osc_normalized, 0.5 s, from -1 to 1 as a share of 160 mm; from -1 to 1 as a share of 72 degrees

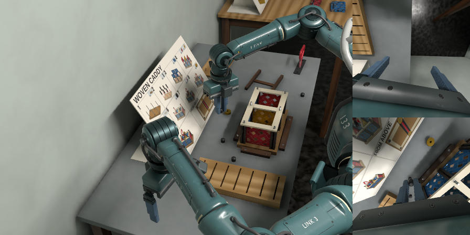R 530 -72 117, 0 1 -100, -48 -88 -1, 14. L 418 399 215, 0 0 -100, 0 100 0, 110. Base. Camera 31 855 954, 46 -62 -63, -83 -55 -8

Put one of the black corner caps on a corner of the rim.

[-0.588, -0.023, 0.266, -0.004, 0.000, 0.079, 1.00, 0.000, 0.000, 0.000, 0.000, 0.000, 0.000, -1.00, 0.000, 0.000, 0.000]
